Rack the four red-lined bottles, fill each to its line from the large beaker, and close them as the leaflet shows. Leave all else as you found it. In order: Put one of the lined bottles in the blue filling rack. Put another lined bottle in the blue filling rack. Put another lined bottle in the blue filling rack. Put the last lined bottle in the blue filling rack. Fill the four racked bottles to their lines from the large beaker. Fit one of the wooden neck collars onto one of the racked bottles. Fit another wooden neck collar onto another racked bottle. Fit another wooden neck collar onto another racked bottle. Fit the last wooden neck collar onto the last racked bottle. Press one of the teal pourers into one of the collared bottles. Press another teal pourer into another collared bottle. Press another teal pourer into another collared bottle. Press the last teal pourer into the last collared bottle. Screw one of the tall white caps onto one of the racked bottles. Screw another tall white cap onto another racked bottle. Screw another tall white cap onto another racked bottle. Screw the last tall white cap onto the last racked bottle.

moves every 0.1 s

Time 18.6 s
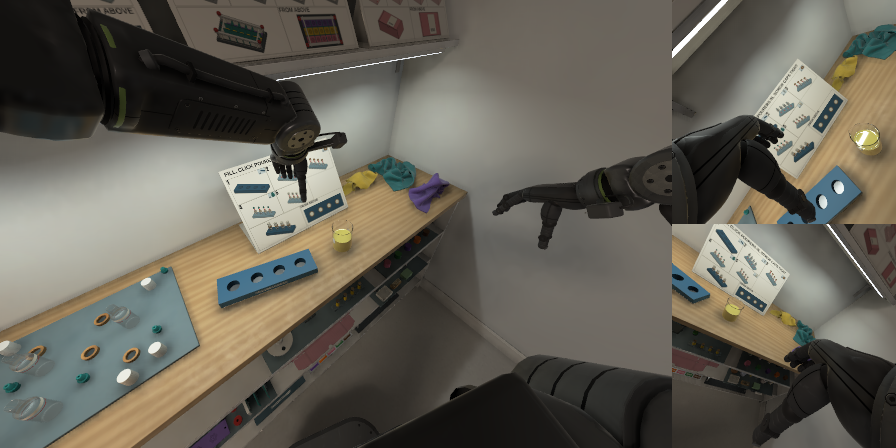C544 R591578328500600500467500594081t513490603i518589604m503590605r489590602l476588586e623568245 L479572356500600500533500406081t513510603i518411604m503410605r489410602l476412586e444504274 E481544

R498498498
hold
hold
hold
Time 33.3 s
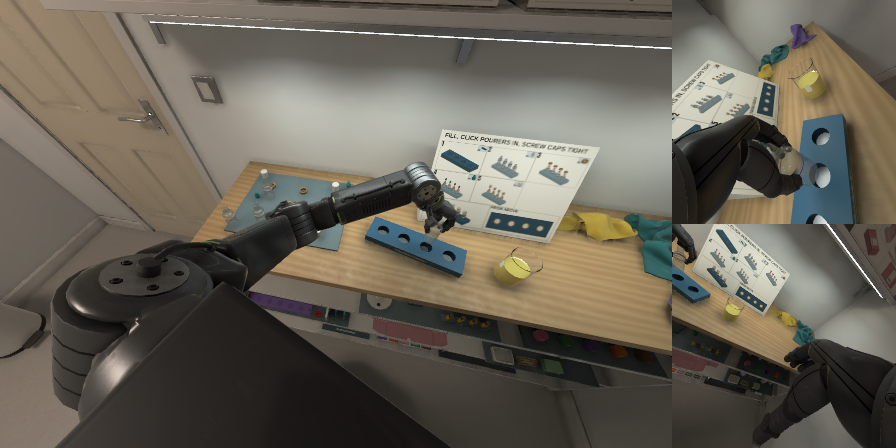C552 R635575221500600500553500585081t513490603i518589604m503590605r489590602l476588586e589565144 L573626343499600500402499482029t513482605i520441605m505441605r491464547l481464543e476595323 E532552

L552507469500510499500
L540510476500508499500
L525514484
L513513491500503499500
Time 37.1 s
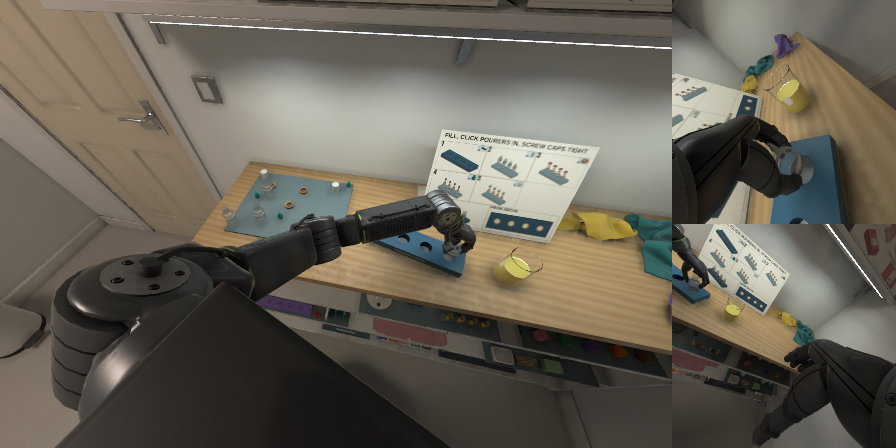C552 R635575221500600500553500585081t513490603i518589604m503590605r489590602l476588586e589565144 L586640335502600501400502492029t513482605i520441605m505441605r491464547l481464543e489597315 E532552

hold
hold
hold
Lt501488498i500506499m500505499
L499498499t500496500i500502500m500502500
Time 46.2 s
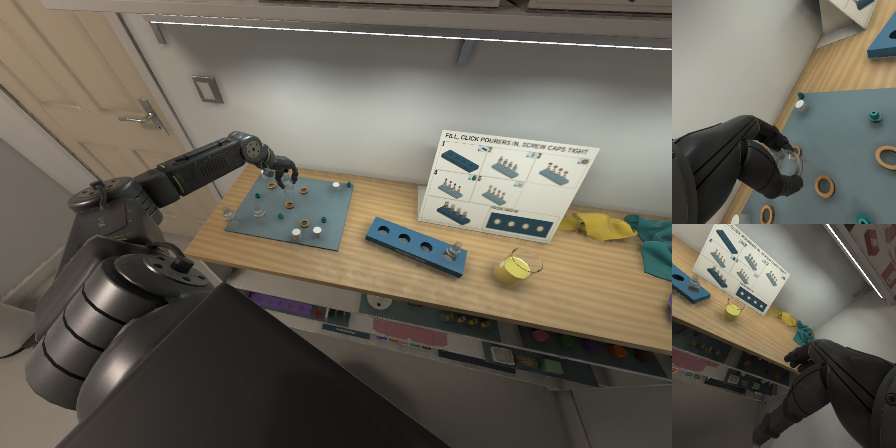C552 R635575221500600500553500585081t513490603i518589604m503590605r489590602l476588586e590564144 L463626393499600500430500429028t513484605i520444605m505441605r492466550l483466545e406573315 E532552

L570496466500512499500
L571498466500512499500
L570498467500511499500
L570498467500511499500t500485497r500499499l500499500
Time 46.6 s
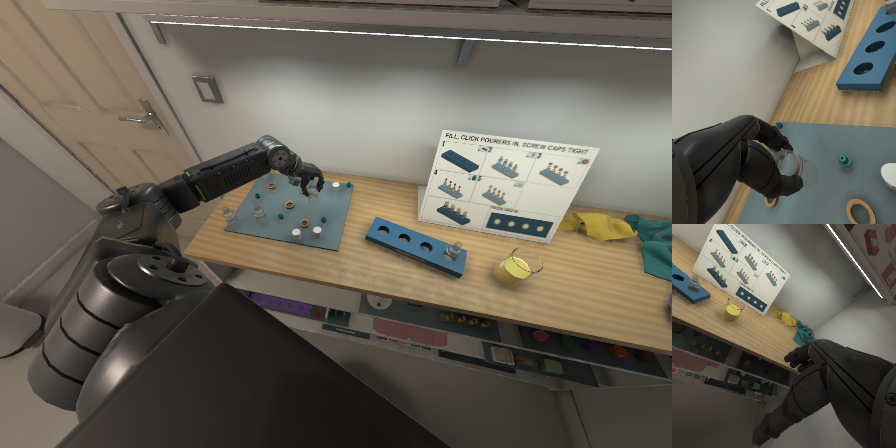C552 R635575221500600500553500585081t513490603i518589604m503590605r489590602l476588586e590564144 L484626383500600500422500438028t513484605i520444605m505441605r492465548l482466543e411578317 E532552

L570498467500512500500
L570498467500512500500
L570499467500512500500
L569499467500512500500
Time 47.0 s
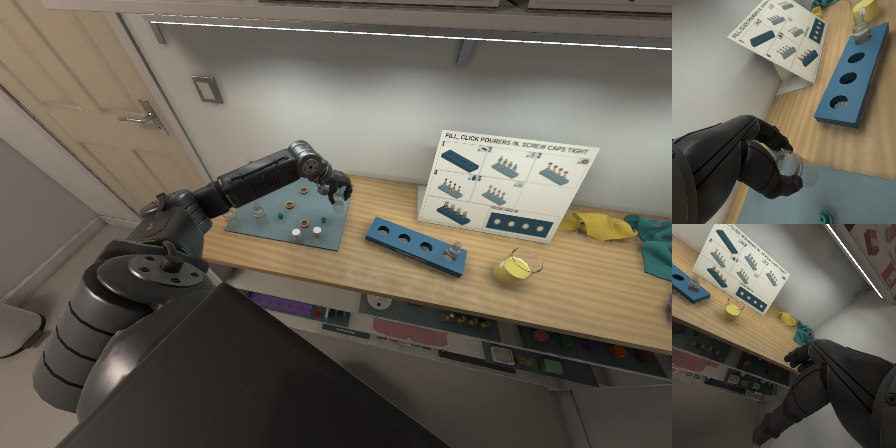C552 R635575221500600500553500585081t513490603i518589604m503590605r489590602l476588586e590564144 L506626373499600500415500448028t512484605i520444605m505441606r492464547l482465543e421586321 E532552

L570499467500512499500
L570498467500511499500
L570498467500511499500
L570498467500511500500
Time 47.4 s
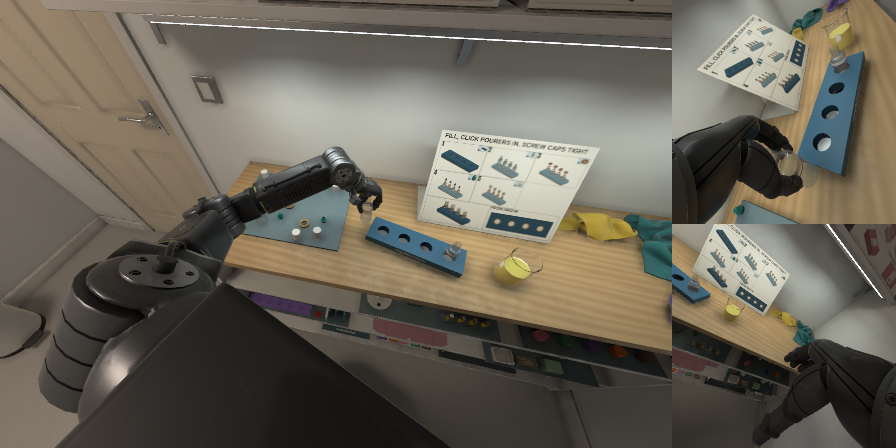C552 R635575221500600500553500585081t513490603i518589604m503590605r489590602l476588586e590565144 L525626364500600500410500457028t512484605i520444605m505441606r492464547l482465543e436592324 E532552

L569499467500512500500
L569499467500512500500
L569500467500512499500
L568501467500511499500
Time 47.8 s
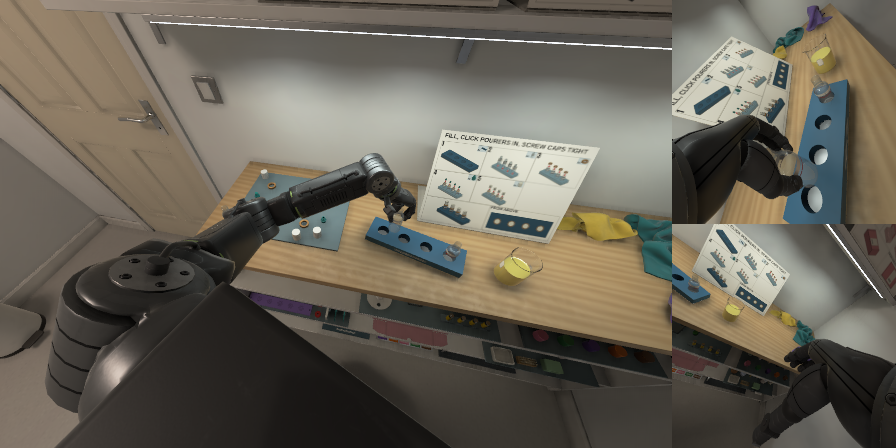C552 R635575221500600500553500585081t513490603i518589604m503590605r489590602l476588586e589565144 L549626353499600500405499470028t512484605i520444605m505441606r492464547l482465543e454595325 E532552

L566503468500511499500
L559505471501510499500
L549508476501508499500
L534512483501506499500
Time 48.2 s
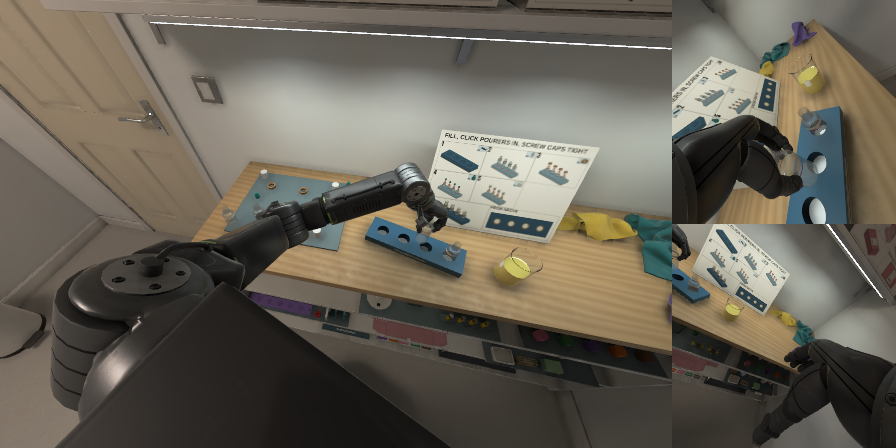C552 R635575221500600500553500585081t513490603i518589604m503590605r489590602l476588586e589565144 L567628345499600500402500480028t512484605i520444605m505441606r492464547l482465543e471596324 E532552

L520514490
L509511495
L503507498500501500500
hold
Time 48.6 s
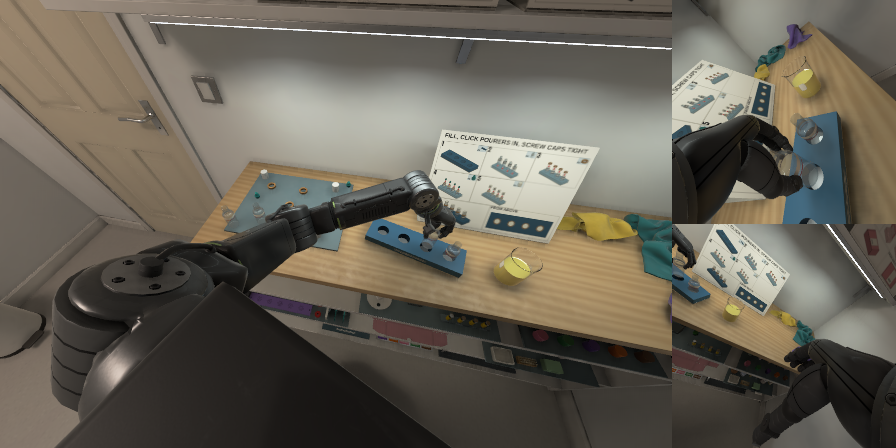C552 R635575221500600500553500585081t513490603i518589604m503590605r489590602l476588586e589565144 L571631343500600500402500483028t512484605i520444605m505441606r492464547l482465543e476596322 E532552

hold
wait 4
L497499500
hold
hold
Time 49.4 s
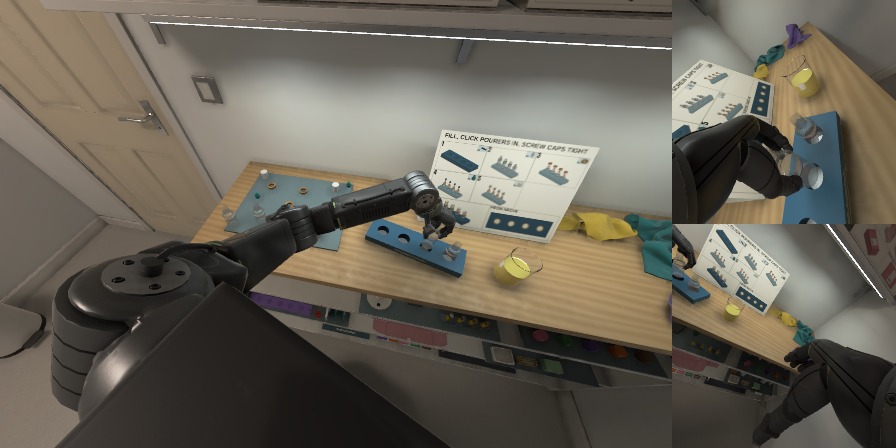C552 R635575221500600500553500585081t513490603i518589604m503590605r489590602l476588586e589565144 L571631343500600500401500483028t512484605i520444605m505441606r492464547l482465543e476596322 E532552

hold
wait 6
L499500499
L499502499501500499500e499499501
L499505498503500499500
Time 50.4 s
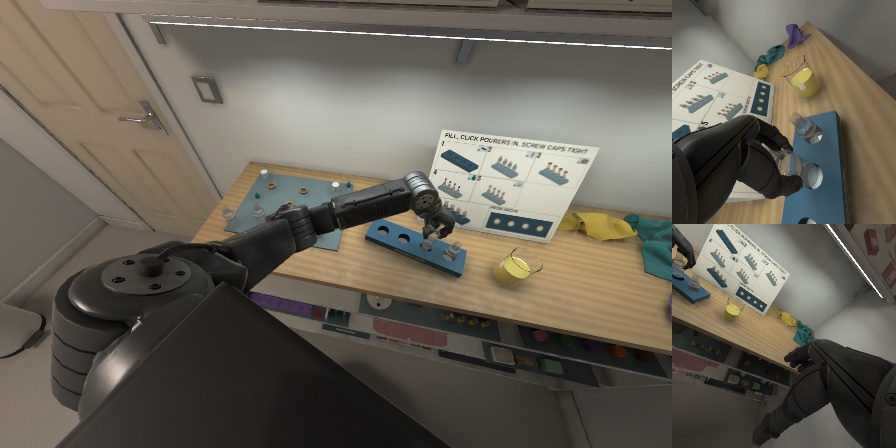C552 R635575221500600500553500585081t513490603i518589604m503590605r489590602l476588586e589565144 L571632343500600501401500483028t512484605i520444605m505441606r492464547l482465543e476596322 E532552

L499506498
L499507498
L499507499
L499508499501500500500
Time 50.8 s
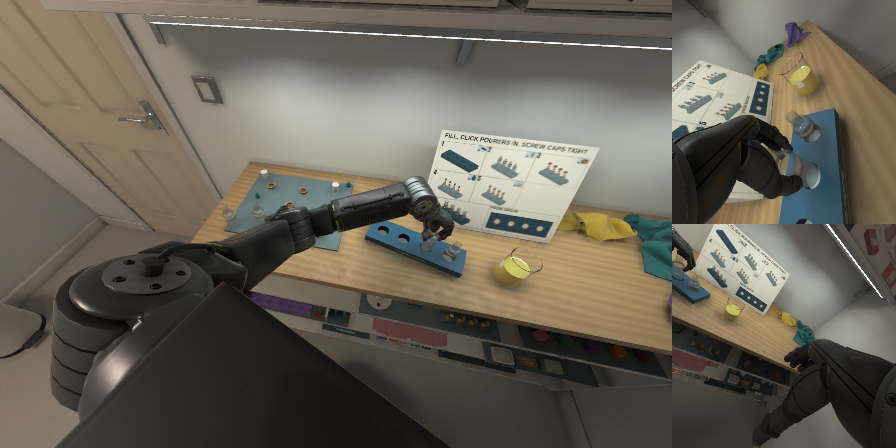C552 R635575221500600500553500585081t513490603i518589604m503590605r489590602l476588586e589565144 L571634343500600503401501483028t512484605i520444605m505441606r492464547l482465543e475597322 E532552

L498508499
L498508499t499486497i499506499m501508497
L499507500
L499507500
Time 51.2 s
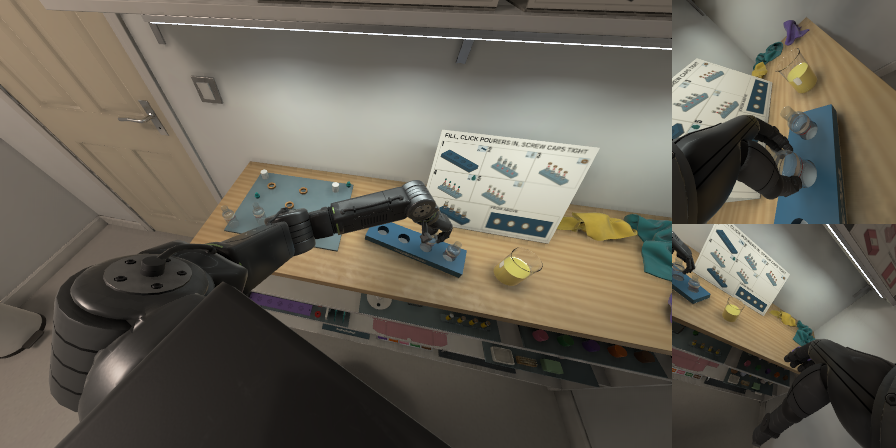C552 R635575221500600500553500585081t513490603i518589604m503590605r489590602l476588586e589565144 L571637342500600503401501483029t511484604i520444605m506441605r492464547l482465543e475598321 E532552

L499507500
L499507500
L498507500t502485497
L498507500
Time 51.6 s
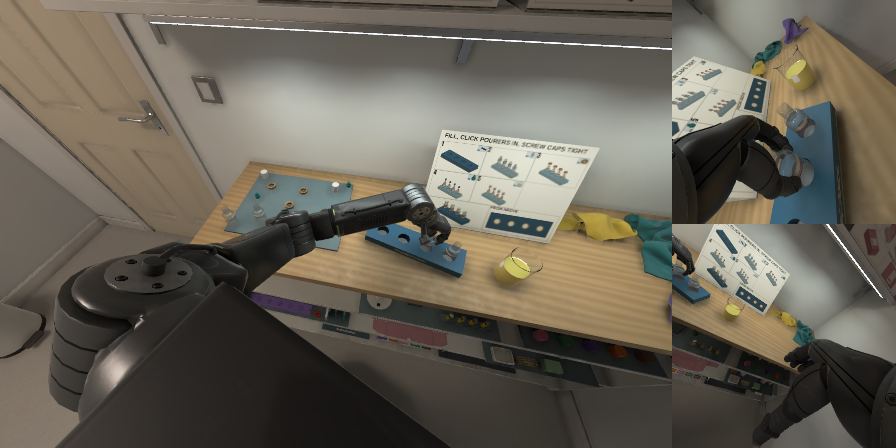C552 R635575221500600500553500585081t513490603i518589604m503590605r489590602l476588586e589565144 L571639343500600504401501483029t511484604i520444605m506441605r492464547l482465543e475599320 E532552

L498506499
L499504499
hold
hold
hold
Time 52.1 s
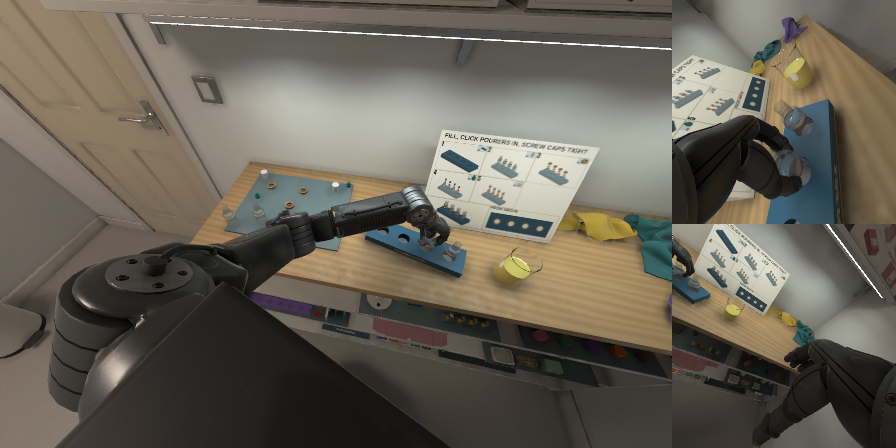C552 R635575221500600500553500585081t513490603i518589604m503590605r489590602l476588586e589565144 L571640343500600504401501483029t511484604i520444605m506441605r492464547l482465543e475599320 E532552

Lt501493499i499503499m500504499
L499498500t500499500i500501500m500501500
L499497500t500501500i500499500m500499500
L499495500t500501500i500498500m500498500
L498489499t500502500i500497500m500498500
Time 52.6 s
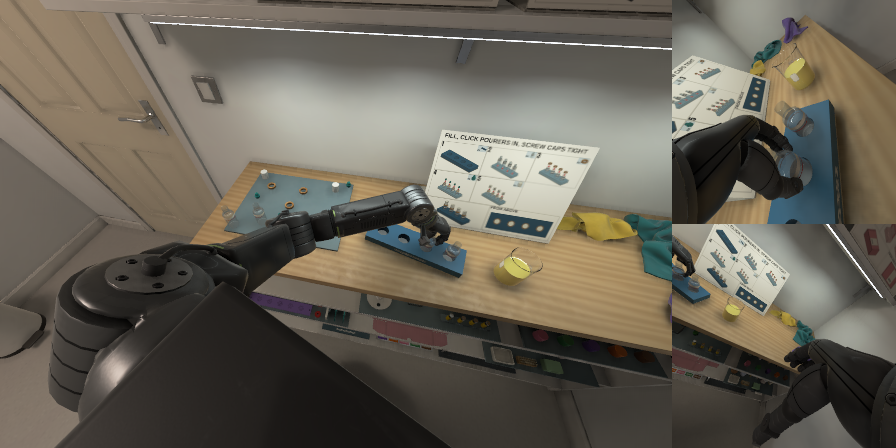C552 R635575221500600500553500585081t513490603i518589604m503590605r489590602l476588586e589565144 L571640343500600504401501483033t511486605i520442605m506439606r492464547l482465543e475599320 E532552

L498481499t500502500i500497500m500497500
L498468499t501507500i500489500m500492500r500500501l500500502
L498455500i500489500m500491500r500503503l500501503
L496444501t501504500m499493500r500502505l500502505
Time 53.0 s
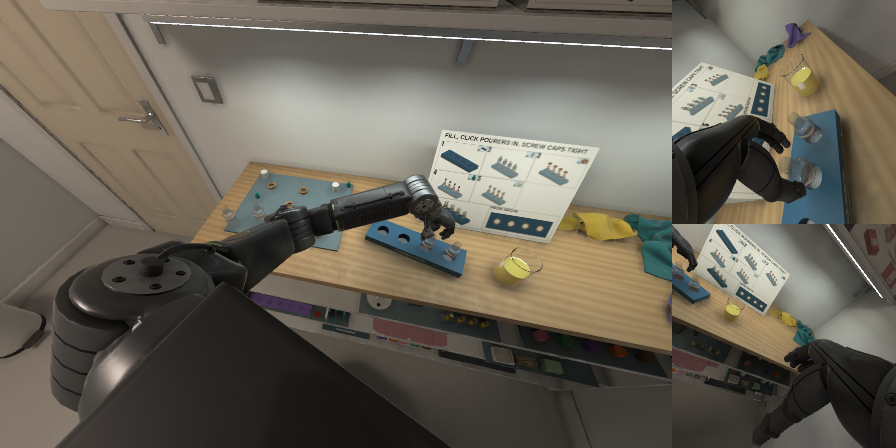C552 R635575221500600500553500585081t513490603i518589604m503590605r489590602l476588586e589565144 L571630342500600504401501483048t512492605i520431606m506431606r492466549l482466545e475597322 E532552

L491439502r500501503e497477517
L476447505r500500502l500500502e480474522
L459460508r500500502l501500501e462476522
L444477512l501500501e445477521
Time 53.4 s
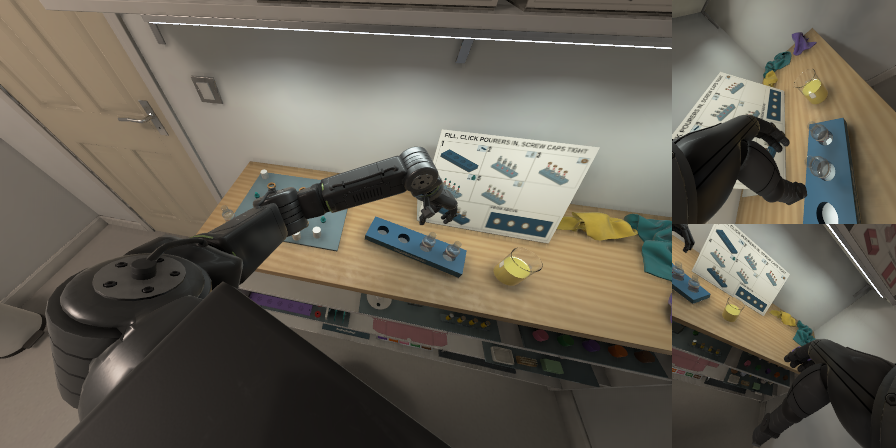C552 R635575221500600500553500585081t513490603i518589604m503590605r489590602l476588586e589565144 L563614344501600504402501483051t512493605i520430605m505429606r492466553l482467548e470590328 E532552

L435489514r500500502e437482514
L432496515r500500502l500500502e435486508
L433499514l500500501
L439500512
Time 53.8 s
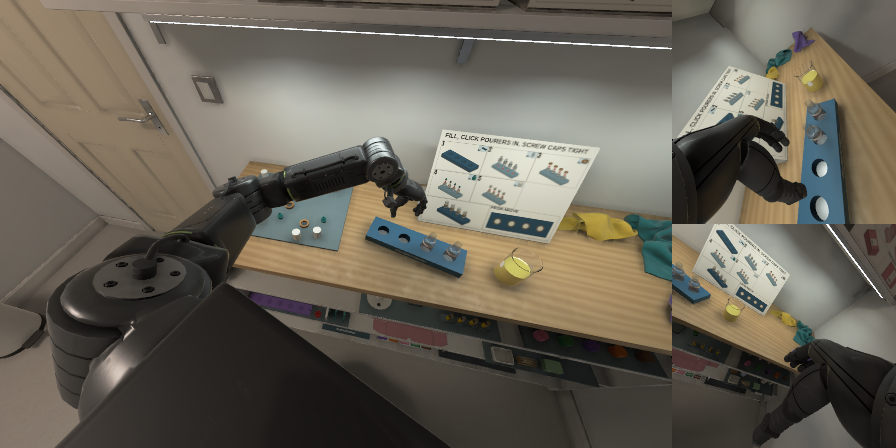C552 R635575221500600500553500585081t513490603i518589604m503590605r489590602l476588586e590565144 L544613349501600504402502483051t512493605i520430605m505429606r492466555l482467550e451585331 E532552

L447500511
L458500509
L469500506
L480500504
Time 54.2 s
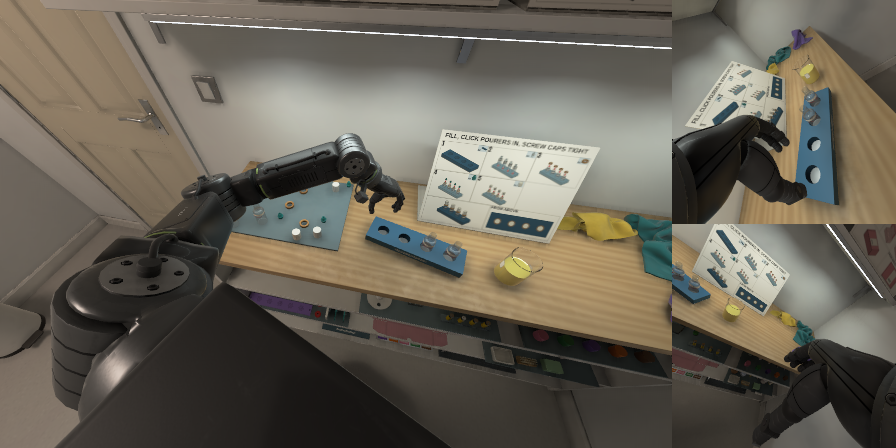C552 R635575221500600500553500585081t513490603i518589604m503590605r489590602l476588586e590564144 L532613351501600504401501483051t512493605i520430605m505429606r492466555l482467550e438583330 E532552

hold
L495500501500500500500
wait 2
L499499499
hold
L498500500500499499500
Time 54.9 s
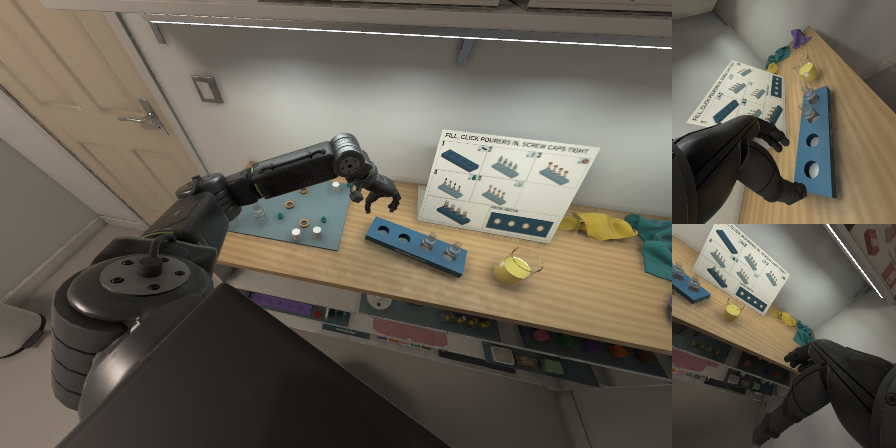C552 R635575221500600500553500585081t513490603i518589604m503590605r489590602l476588586e590564144 L530613352500600504401501483051t512493605i520430605m505429606r492466555l482467550e436582329 E532552

L495502502498497498500
L490504505497494497500e493510492
L483508509495491496500e488516487
L474512514493487495500e483522481
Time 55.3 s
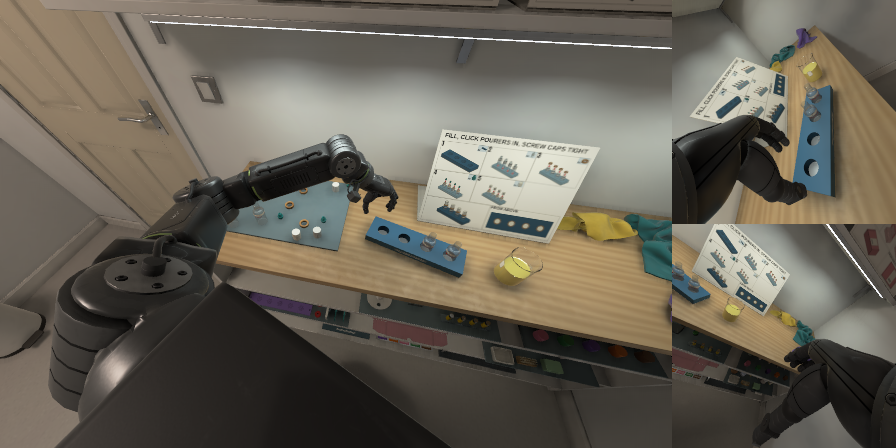C552 R635575221500600500553500585081t513490603i518589604m503590605r489590602l476588586e589565144 L528614353503600501402503478051t512493605i520430605m505429606r492466555l482467550e434584328 E532552

L464516519492482494500e476524475
L453520523492478494500e470525469
L440523526492474494500e465525463
L427526528493471496500e461522459
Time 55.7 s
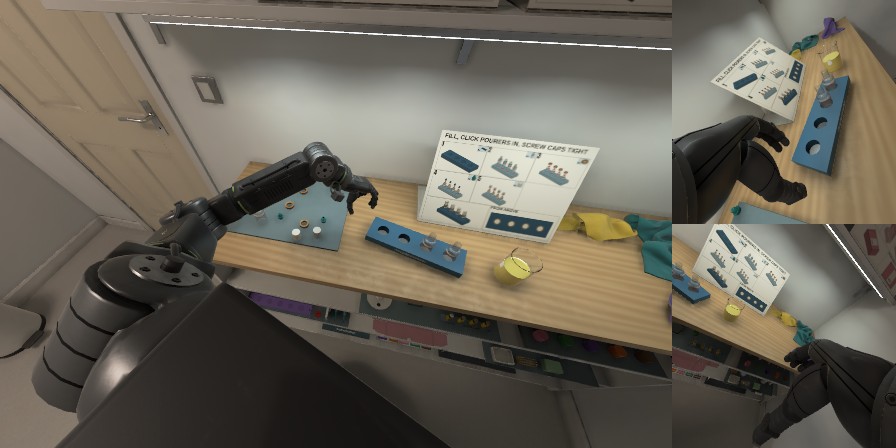C552 R635575221500600500553500585081t513490603i518589604m503590605r489590602l476588586e589565144 L517619359510599494409507458051t512493605i520430605m505429606r492466555l482467550e426592319 E532552

L413527529494469498500e458517455
L402526528495468501500e456510453
L393523525497468503500e456503452
L389518521499469506500e457496453
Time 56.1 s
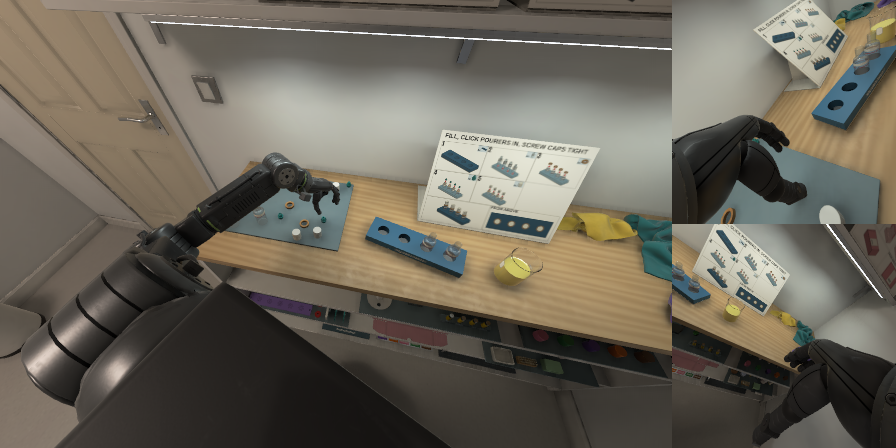C552 R635575221500600500553500585081t513490603i518589604m503590605r489590602l476588586e590565144 L490627368515599491428505431051t512493605i520430605m505429606r492466555l482467550e413596305 E532552

L389511517501471508500e459490456
L394504512502474509500e463485461
L402498508502477510500e467481466
L415493505503480510500e472480472
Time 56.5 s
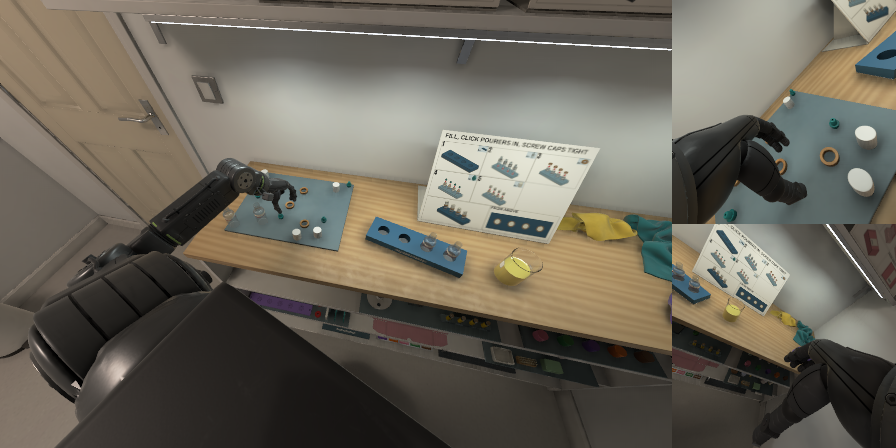C552 R635575221500600500553500585081t513490603i518589604m503590605r489590602l476588586e590565144 L457630373510599496451501413051t512493605i520430605m505429606r492466555l482467550e401593292 E532552

L430490503503484509500e477481478
L446490502503488508500e483484484
L464492501e489488490
L479495501501496504500e494492495
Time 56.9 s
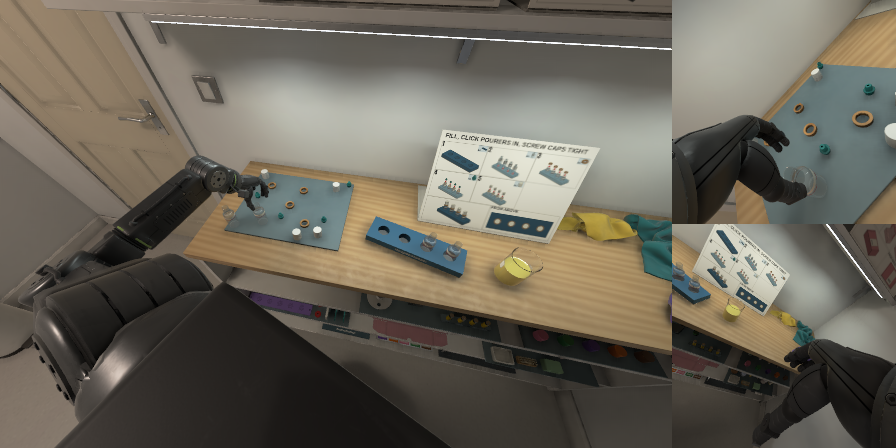C552 R635575221500600500553500585081t513490603i518589604m503590605r489590602l476588586e590564144 L438627374502600500464501407051t512493605i520430605m505429606r492466555l482467550e395588286 E532552

L491497500
hold
hold
hold
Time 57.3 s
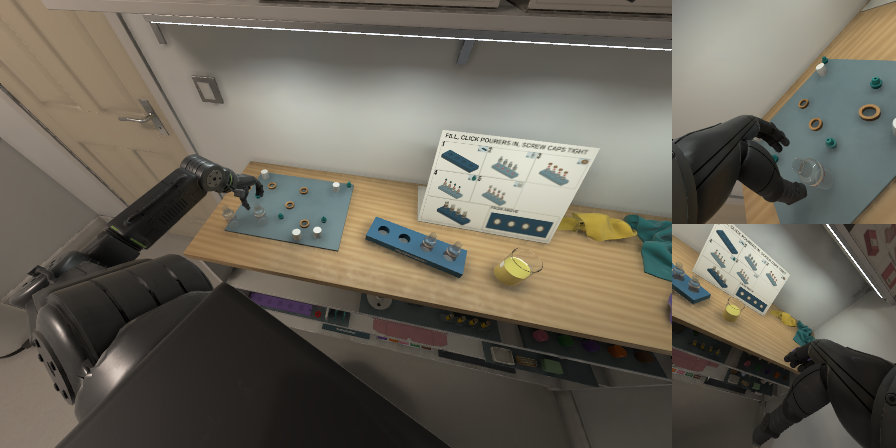C552 R635575221500600500553500585081t513490603i518589604m503590605r489590602l476588586e590564144 L435627374500600500465500406051t512493605i520430605m505429606r492466555l482467550e394587286 E532552

hold
hold
hold
L501500499
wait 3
L500500500
hold
hold
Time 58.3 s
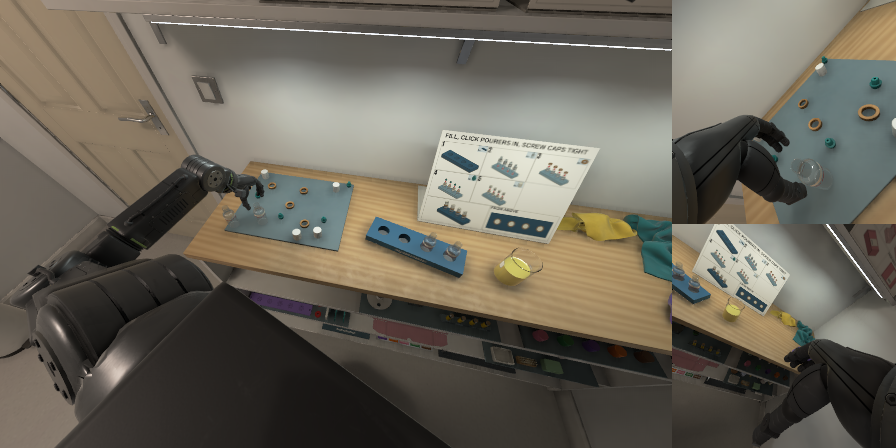C552 R635575221500600500553500585081t513490603i518589604m503590605r489590602l476588586e590564144 L436627374500600500465500406051t512493605i520430605m505429606r492466555l482467550e394587286 E532552

L501504499
L502510499
L502520498
L502528499
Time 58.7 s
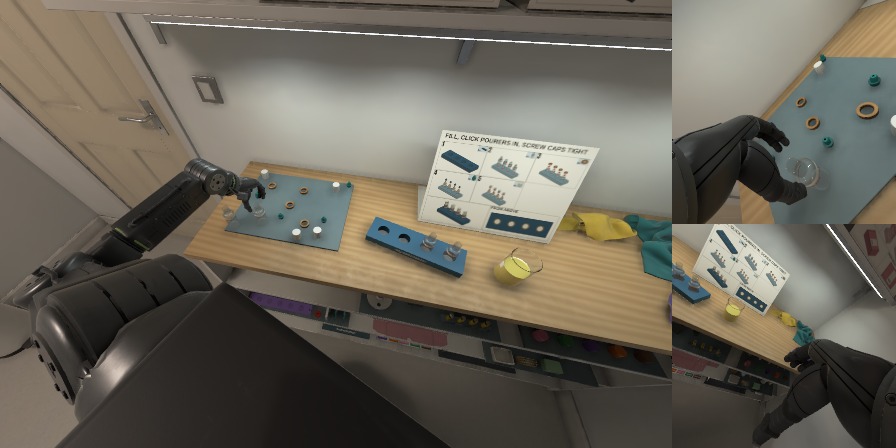C552 R635575221500600500553500585081t513490603i518589604m503590605r489590602l476588586e590565144 L436630374500600500465500406051t512493605i520430605m505429606r492466555l482467550e395588286 E532552

L501531499
L501528499
L500521499
L500514499
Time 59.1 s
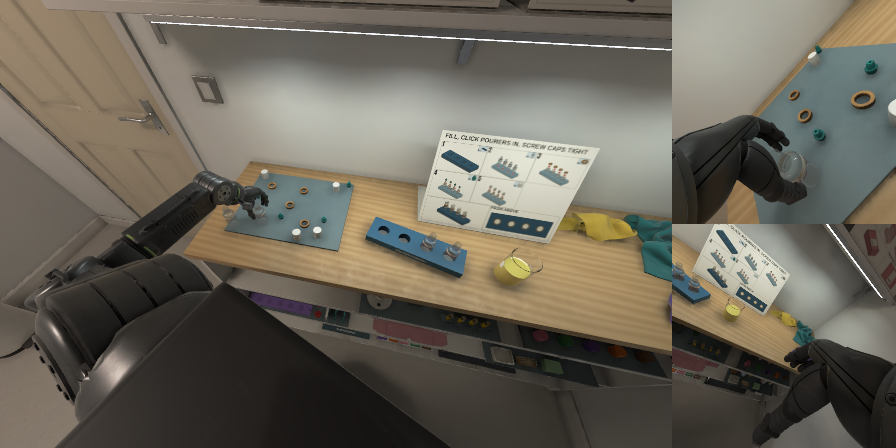C552 R635575221500600500553500585081t513490603i518589604m503590605r489590602l476588586e590564144 L437639374500600500465500406051t512493605i520430605m505429606r492466555l482467550e396591285 E532552

hold
hold
hold
hold
Lt500499500i500501500m500502500
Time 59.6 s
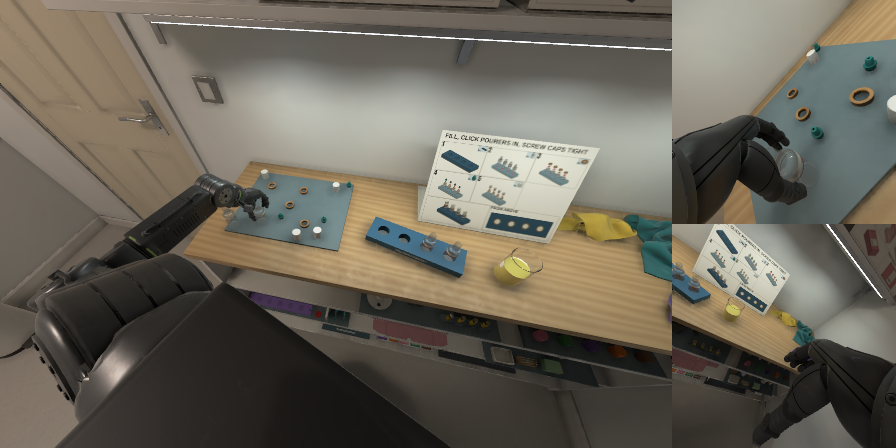C552 R635575221500600500553500585081t513490603i518589604m503590605r489590602l476588586e590564144 L437640374500600500465500406050t512492605i520430605m505429606r492466555l482467550e397591285 E532552

Lt500495500i500505500m500505500
Lm500505500
Lt500496500i500505500m500506500
Lt500496500i500505500m500506500
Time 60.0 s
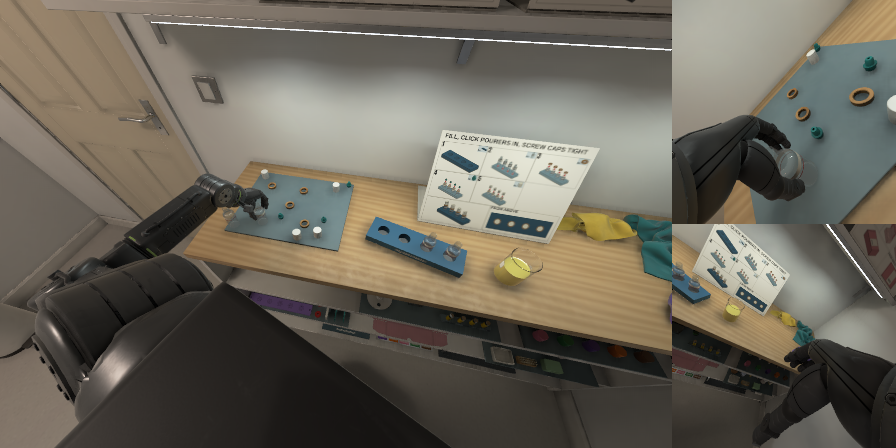C552 R635575221500600500553500585081t513490603i518589604m503590605r489590602l476588586e590564144 L437640374500600500465500406040t513488605i520435606m505436606r492466555l482467550e397591285 E532552

Lt500496500i500506500m500506500
Lt500496500i500506500m500506500
Lt500496500i500506500m500506500
Lt500501500i500506500m500501500
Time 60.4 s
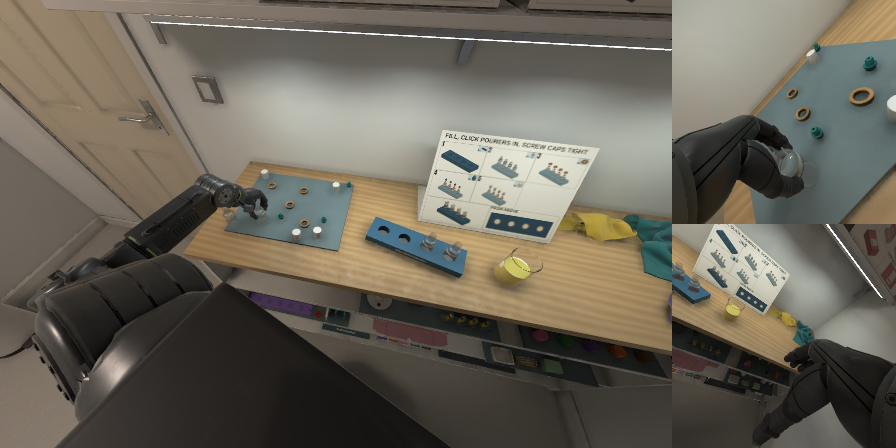C552 R635575221500600500553500585081t513490603i518589604m503590605r489590602l476588586e590564144 L437640374500600500465500406032t513485605i520441606m505441606r492466555l482467550e397591285 E532552

Lt500498500i500501500m500502499
Lt500492499i499502499m500504498
Lt501487498i499503499m500506498r500500497l500500498
Li499504499l501500498
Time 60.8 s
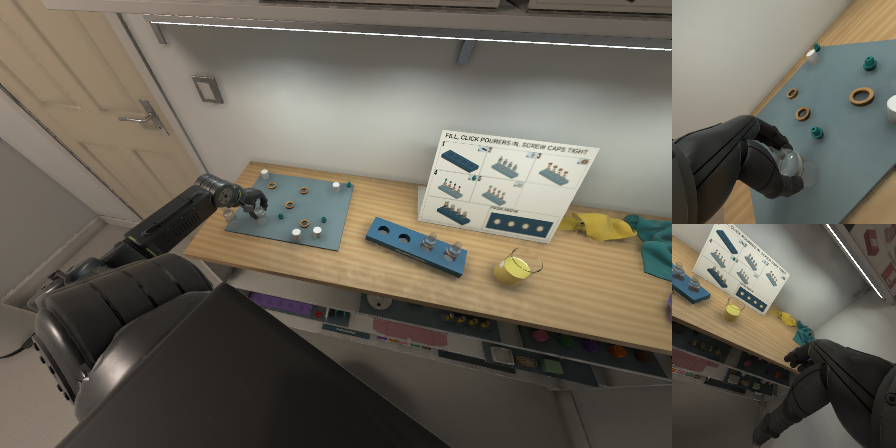C552 R635575221500600500553500585081t513490603i518589604m503590605r489590602l476588586e590564144 L437640374500600500465500406030t513485605i520442606m505442605r492466554l482467549e397591285 E532552

L501492500500501500500i499505499l501500498
L503482499500502500500m500506498r500500498l501500498
L512471497500505500500r500500498
L524465495500508500500
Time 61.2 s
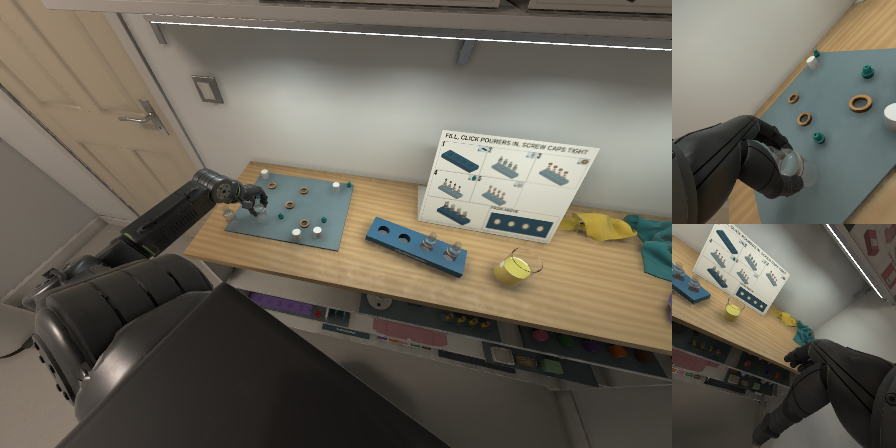C552 R635575221500600500553500585081t513490603i518589604m503590605r489590602l476588586e590564144 L438635373500600500463500407030t513484605i520442605m505442605r492466551l483467547e396590285 E532552

L540465492500510500500t500489498r500500498l500500498
L553470490500512499500
L562477488500513500500t500488497i500506498m500507498r500500498l500500498e504487527
L567484487500514500500t500486497i500507498r500499498l500499498
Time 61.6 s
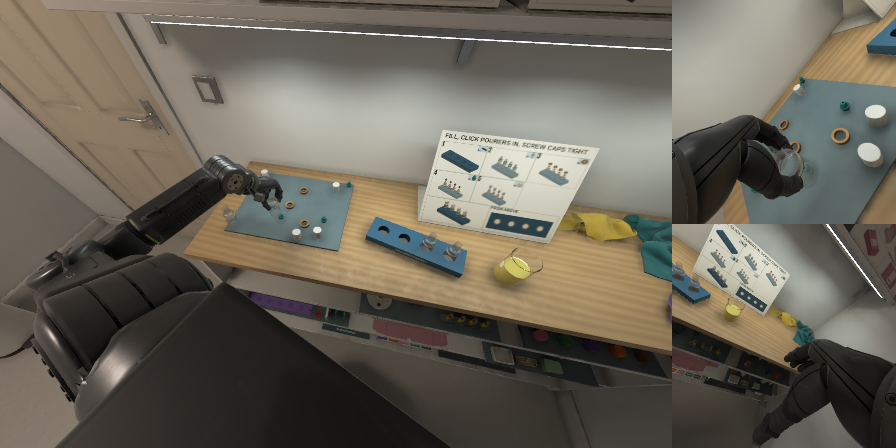C552 R635575221500600500553500585081t513490603i518589604m503590605r489590602l476588586e590564144 L454626371500600500452500412029t513484604i520443605m505442605r492466549l482467545e396587291 E532552

L569488486500514500500t501485497i499507498m500508498
L570491486500514499500
L571493486500514499500r499499499l500499499
L571494486500514499500
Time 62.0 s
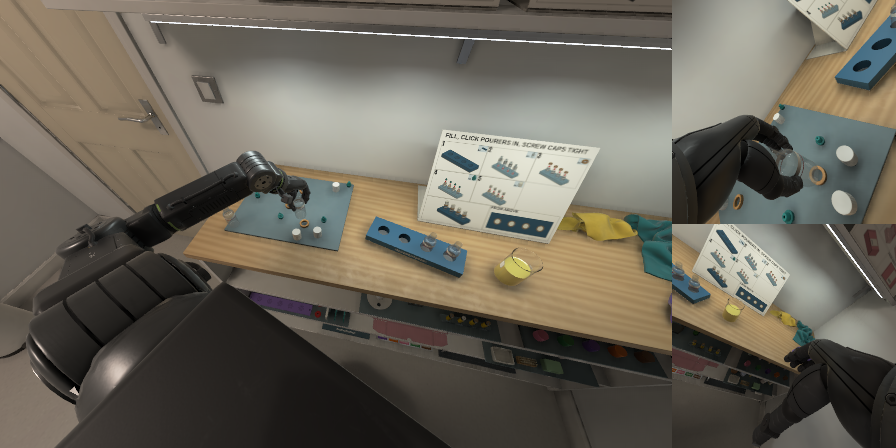C552 R635575221500600500553500585081t513490603i518589604m503590605r489590602l476588586e590564144 L475623367499600500439500420029t512484604i520443605m505442606r492465547l482466543e401584301 E532552

L572494486500514499500
L572494486500514499500
L573493486500515499500e549522529
L573493486500515499500e548511532
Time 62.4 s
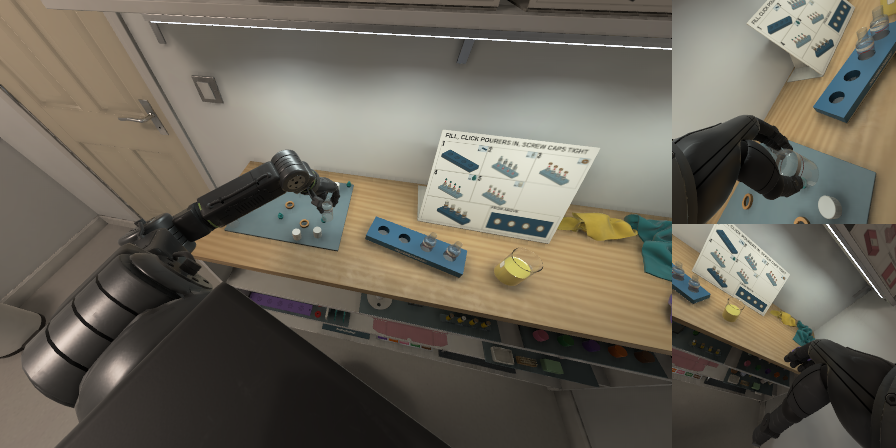C552 R635575221500600500553500585081t513490603i518589604m503590605r489590602l476588586e590564144 L497622362499600500429500430029t512484604i520443605m505442606r491465547l482465543e414592310 E532552

L573493486500515499500e548503533
L572494486500514499500e549499532
L572494486500514499500e551496531
L572494486500514499500e554497527
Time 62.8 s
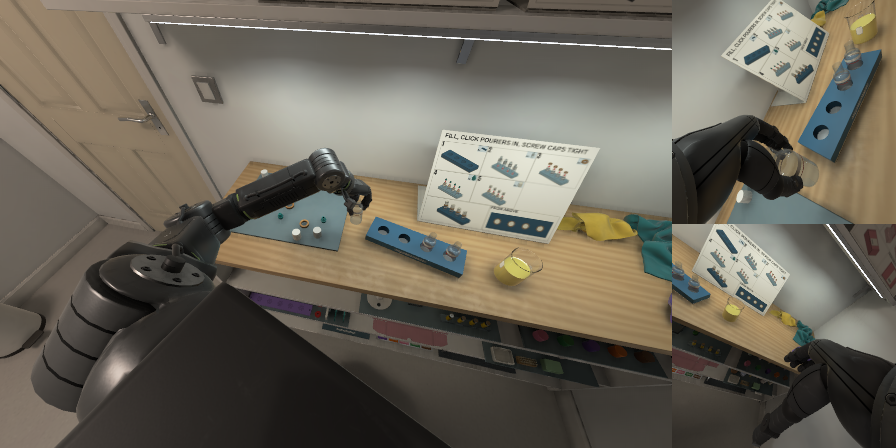C552 R635575221500600500553500585081t513490603i518589604m503590605r489590602l476588586e590564144 L519620358500600500419499441029t512484604i520443605m505442606r491465547l482465543e429593320 E532552

L572495485501514499500e557497523
L572498486501514499500e558495520
L570503486501514499500e559497515
L568509487500514499500
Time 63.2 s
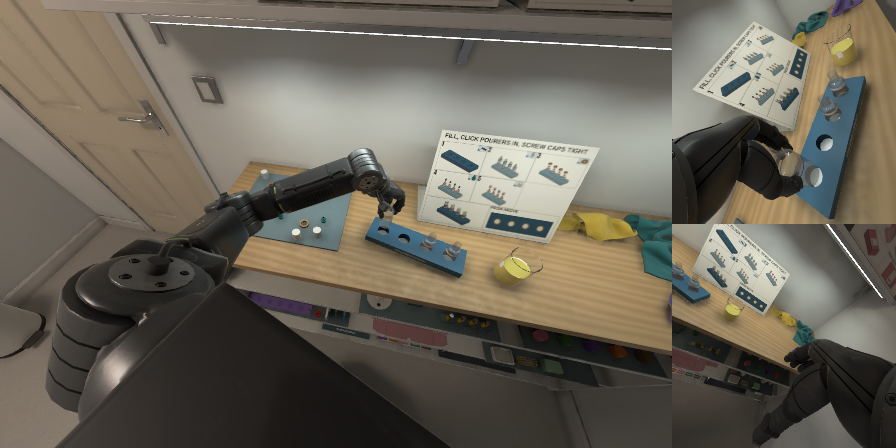C552 R635575221500600500553500585081t513490603i518589604m503590605r489590602l476588586e589564144 L540620354500600500411500454029t512484604i520443605m505442606r491465547l482465543e446592327 E532552

L558517488500513499500
L545524490500511499500
L529527493501508499500
L515526496501506499500
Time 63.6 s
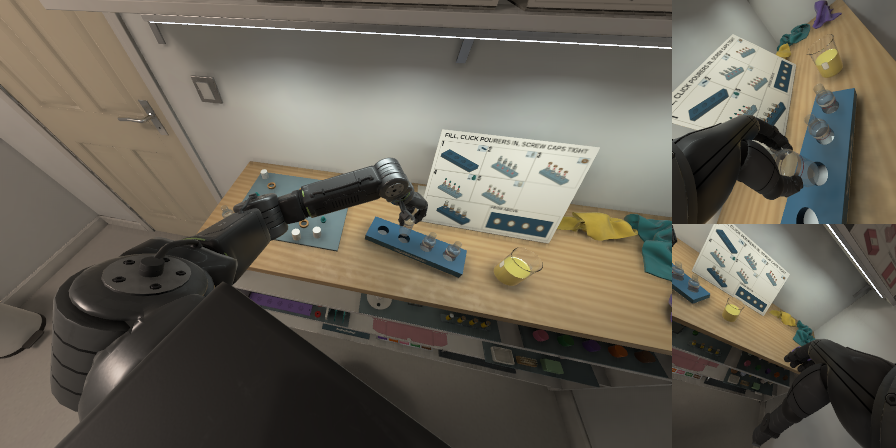C552 R635575221500600500553500585081t513490603i518589604m503590605r489590602l476588586e589565144 L554627352500600500407500464029t512484604i520443605m505442606r491465547l482465543e459593327 E532552

L506519498
hold
hold
hold
